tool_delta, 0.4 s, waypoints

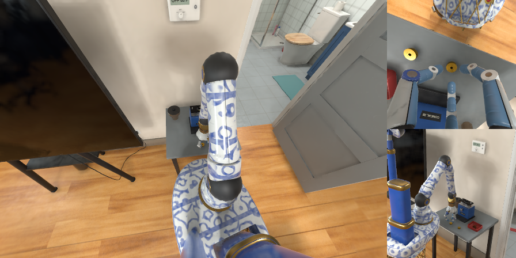R 63 766 411, 0 100 0, -100 0 4, 39, tips 0 -28 147, 24 13 147, -23 14 147. Base. Camera 1476, 0 83 56, 100 0 0

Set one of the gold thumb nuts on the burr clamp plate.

R500500536500500500501t500500500i500500500m500500500 B500500500
